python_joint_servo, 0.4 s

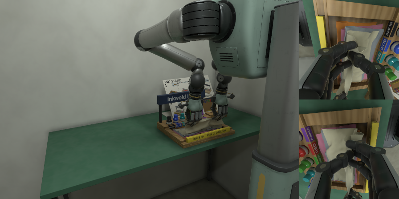R joints 86 21 -123 130 -67 -34 16, 322 -108 101, 16 1 -99, -99 0 -16, 0, tips 0 1 141, 23 3 144, 0 15 148, -23 4 144. L joints 86 12 -123 126 -68 -31 22, 326 66 98, 17 0 -99, 99 -1 17, 0, tips 0 7 145, 23 5 144, 0 -9 148, -23 1 144. Torso joints 849. Base. Camera -445 653 490, 88 -40 -26, -42 -91 -3
right.servo_j([1.494, 0.370, -2.152, 2.276, -1.171, -0.594, 0.277])
right.gripper.move(0.000)
right.move_thumb(0.000, 0.001, 0.141)
right.move_index(0.023, 0.003, 0.144)
right.move_middle(0.000, 0.015, 0.148)
right.move_ring(-0.023, 0.004, 0.144)
left.servo_j([1.507, 0.202, -2.147, 2.201, -1.185, -0.549, 0.380])
left.gripper.move(0.000)
left.move_thumb(0.000, 0.007, 0.145)
left.move_index(0.023, 0.005, 0.144)
left.move_middle(0.000, -0.009, 0.148)
left.move_ring(-0.023, 0.001, 0.144)
torso.move(0.849)
base.move(0.000, 0.000, 0.000)

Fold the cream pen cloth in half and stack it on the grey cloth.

right.servo_j([1.482, 0.372, -2.166, 2.239, -1.151, -0.654, 0.239])
right.move_thumb(0.000, 0.007, 0.138)
right.move_middle(0.000, 0.003, 0.143)
right.move_ring(-0.023, 0.003, 0.143)
left.servo_j([1.511, 0.194, -2.175, 2.161, -1.162, -0.593, 0.352])
left.move_thumb(0.000, -0.008, 0.137)
left.move_index(0.023, 0.006, 0.143)
left.move_middle(0.000, 0.006, 0.142)
left.move_ring(-0.023, 0.004, 0.143)
